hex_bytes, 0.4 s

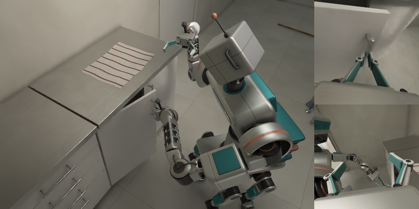R 110 785 1175, -41 7 -91, -91 4 41, 144. L -10 1157 1099, -29 57 77, 93 0 36, 11. Camera 1375, 0 71 70, 100 0 0

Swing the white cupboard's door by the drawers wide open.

80080080180080080000255C88F43470B8078A4FFF
